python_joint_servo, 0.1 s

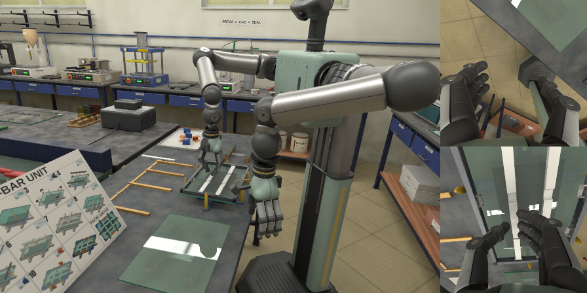R joints 99 17 -116 110 -65 0 35, 438 -48 952, 0 1 -100, -83 55 0, 12, tips 0 -16 145, 23 14 147, 0 14 146, -23 14 147. L joints 116 70 -130 121 -73 0 -130, 411 377 989, 0 1 -100, 2 -100 -1, 89, tips 0 54 145, 23 -52 147, 0 -53 147, -23 -52 147. Torso joints 827. Base. Camera 715 960 1456, -28 -89 -36, -96 29 3
right.servo_j([1.720, 0.290, -2.017, 1.918, -1.137, -0.001, 0.612])
right.gripper.move(0.012)
right.move_thumb(0.000, -0.016, 0.145)
right.move_index(0.023, 0.014, 0.147)
right.move_middle(0.000, 0.014, 0.146)
right.move_ring(-0.023, 0.014, 0.147)
left.servo_j([2.025, 1.214, -2.269, 2.115, -1.268, -0.009, -2.277])
left.gripper.move(0.089)
left.move_thumb(0.000, 0.054, 0.145)
left.move_index(0.023, -0.052, 0.147)
left.move_middle(0.000, -0.053, 0.147)
left.move_ring(-0.023, -0.052, 0.147)
torso.move(0.827)
base.move(0.000, 0.000, 0.000)

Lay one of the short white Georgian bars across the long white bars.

right.servo_j([1.745, 0.365, -2.019, 1.922, -1.149, 0.021, 0.657])
right.gripper.move(0.009)
right.move_thumb(0.000, -0.014, 0.145)
right.move_index(0.023, 0.012, 0.147)
right.move_middle(0.000, 0.013, 0.146)
right.move_ring(-0.023, 0.013, 0.147)
left.servo_j([2.024, 1.213, -2.269, 2.116, -1.267, -0.009, -2.276])
left.gripper.move(0.090)
left.move_thumb(0.000, 0.055, 0.145)
left.move_index(0.023, -0.053, 0.147)
left.move_ring(-0.023, -0.053, 0.147)
